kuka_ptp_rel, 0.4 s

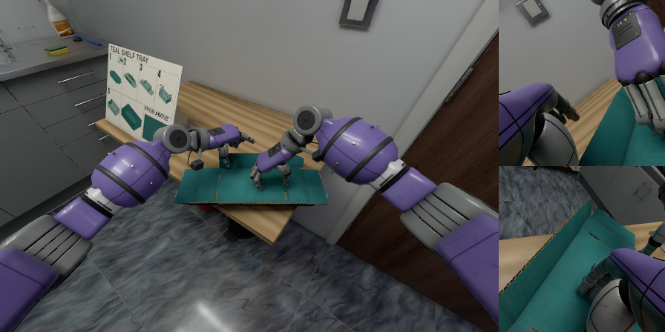R joints 84 25 -55 76 78 -81 -51, 541 -69 23, -2 -14 -99, 0 99 -14, 57, tips 15 11 125, 21 83 126, 4 83 125, -12 83 122. L joints 73 27 -44 79 77 -40 -33, 639 29 61, 27 -36 -89, -54 71 -45, 64, tips 16 7 124, 15 -100 125, 6 -44 74, -10 -40 66. Torso joints 395. Base. Head 0 46. Camera 176 -1 476, 70 0 -72, 0 -100 0

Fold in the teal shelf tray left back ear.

R: GRIP(66.1)
R: SET_index({index_x 0.0, index_y -1.1, index_z -0.2})
L: PTP_REL {A1 1.98, A2 -2.03, A3 0.04, A4 -3.47, A5 0.70, A6 -0.61, A7 -1.46}
L: GRIP(62.4)
L: SET_thumb({thumb_x -1.0, thumb_y -0.7, thumb_z -0.3})
